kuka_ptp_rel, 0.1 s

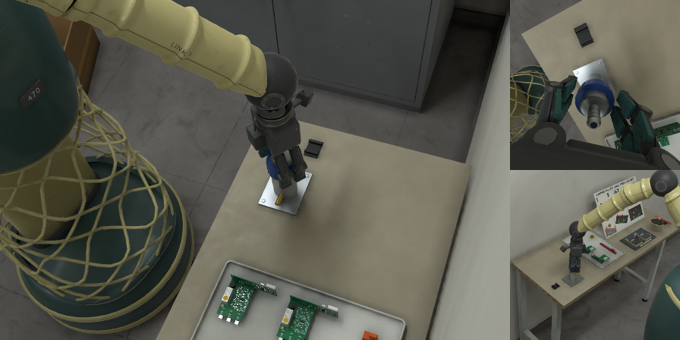R joints 141 -14 29 99 -12 -42 160, 678 139 105, 0 0 -100, 87 -50 -1, 69. Torso joints 555. Camera 1059 -336 1037, -37 39 -84, 83 54 -12

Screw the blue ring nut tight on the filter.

; hold
